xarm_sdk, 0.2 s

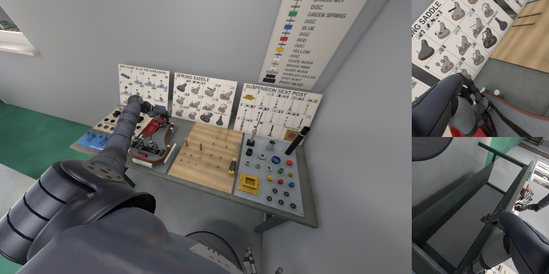R 229 -164 702, 95 -2 -30, -5 98 -22, 96, tips 15 -12 123, 21 106 124, 4 106 125, -13 107 122, -28 104 102. L 519 593 861, 0 1 -100, -98 22 0, 0, tips 17 -35 106, 19 -56 107, 7 -44 67, -10 -40 59, -21 -40 53. Head 32 49. Camera 116 41 1449, 56 35 -75, 52 -85 0
right.set_servo_cartesian([229.1, -163.5, 702.4, -143.8, 68.4, -143.1])
right.set_gripper_position(850)
right.move_thumb(15.0, -12.1, 123.1)
right.move_index(21.1, 105.7, 124.2)
right.move_middle(4.0, 106.3, 125.3)
right.move_ring(-12.5, 106.7, 121.6)
right.move_little(-28.1, 104.4, 102.2)
left.set_servo_cartesian([519.5, 593.5, 861.1, 179.8, 0.3, -102.8])
left.set_gripper_position(0)
left.move_thumb(17.2, -35.3, 105.9)
left.move_index(19.1, -56.0, 107.3)
left.move_middle(6.6, -43.9, 66.5)
left.move_ring(-9.6, -40.3, 59.2)
left.move_little(-21.3, -40.0, 53.5)
head.move(31.6, 48.7)

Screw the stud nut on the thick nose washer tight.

right.set_servo_cartesian([229.0, -163.6, 702.4, -143.9, 68.4, -143.1])
right.move_thumb(14.9, -12.0, 123.1)
right.move_ring(-12.6, 106.7, 121.6)
left.set_servo_cartesian([519.8, 591.3, 860.0, 179.8, 0.3, -126.8])
left.move_thumb(18.2, -42.3, 103.0)
left.move_index(19.9, -49.1, 104.5)
left.move_middle(6.6, -43.9, 63.5)
left.move_ring(-9.7, -41.2, 57.3)
left.move_little(-21.2, -41.1, 52.3)
